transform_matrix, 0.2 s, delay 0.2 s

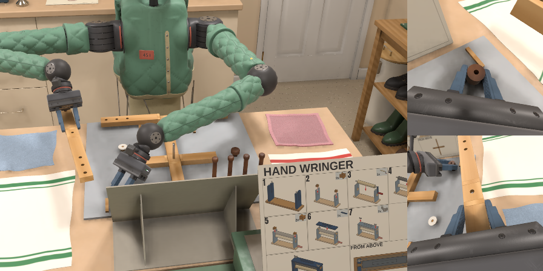R 734 -338 124, 76 18 -63, 22 -98 -1, 40. L 980 -194 27, 55 -57 -61, -72 -70 0, 32. Base. Camera 2182 -135 1060, -81 14 -56, 15 99 3
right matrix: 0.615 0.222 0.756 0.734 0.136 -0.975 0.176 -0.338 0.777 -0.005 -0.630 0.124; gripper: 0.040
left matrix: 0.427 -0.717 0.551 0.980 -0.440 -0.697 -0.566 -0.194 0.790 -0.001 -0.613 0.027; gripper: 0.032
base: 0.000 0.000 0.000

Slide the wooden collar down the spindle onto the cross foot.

right matrix: 0.613 0.222 0.759 0.734 0.135 -0.975 0.177 -0.338 0.779 -0.006 -0.627 0.125; gripper: 0.030
left matrix: 0.429 -0.717 0.549 0.980 -0.441 -0.697 -0.566 -0.194 0.788 0.001 -0.615 0.029; gripper: 0.001
